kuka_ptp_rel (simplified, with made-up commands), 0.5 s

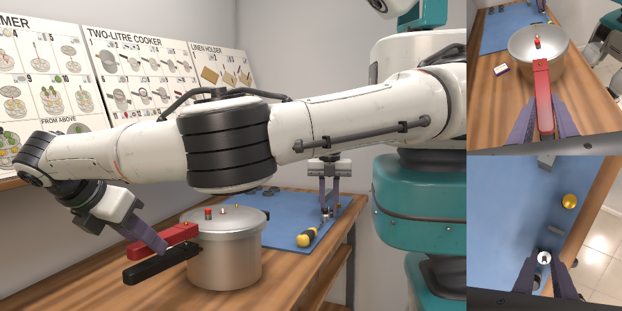R joints 88 109 -113 126 75 -70 -74, 234 -468 24, 0 0 -100, -100 -5 0, 25. L joints 82 39 -89 61 -49 85 -94, 520 160 141, -25 -66 -71, -94 35 0, 30. Torso joints 373. Base. Camera 194 789 412, 26 -95 -16, -97 -26 -3

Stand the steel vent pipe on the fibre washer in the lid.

R: PTP_REL {A1 3.21, A2 0.56, A3 9.06, A4 4.73, A5 5.92, A6 -11.48, A7 -3.27}
R: GRIP(0.0)
L: PTP_REL {A1 0.22, A2 0.01, A3 0.05, A4 -0.01, A5 0.06, A6 0.21, A7 0.16}
L: GRIP(0.0)
SET_torso({t1 -2.6})
